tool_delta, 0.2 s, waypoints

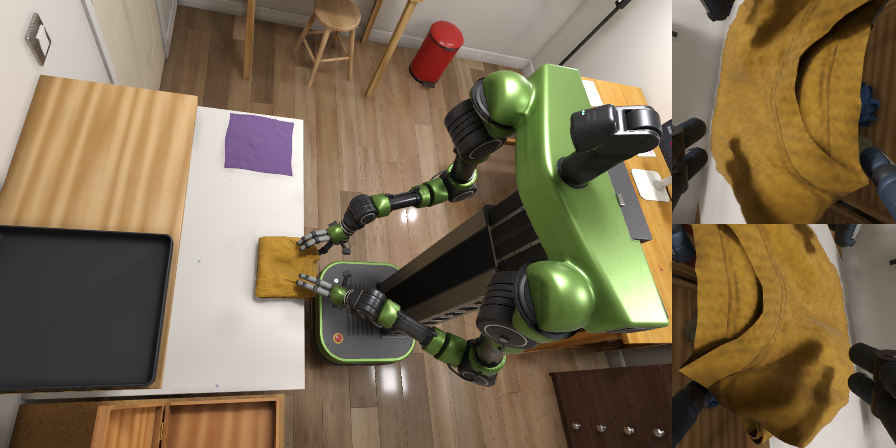R 216 1220 447, -81 40 -44, -45 -89 1, 92, tips 0 -55 146, 12 54 147, -12 54 147. L 222 1226 334, -84 40 36, 44 90 4, 110, tips 0 64 146, 12 -63 147, -12 -63 147. Base. Camera 2041, 23 89 40, 97 -25 0

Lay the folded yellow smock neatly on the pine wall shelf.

R500503498484503492499t500500500i500500500m500500500 L501496500516503508501t500499500i500500500m500500500 B500500500
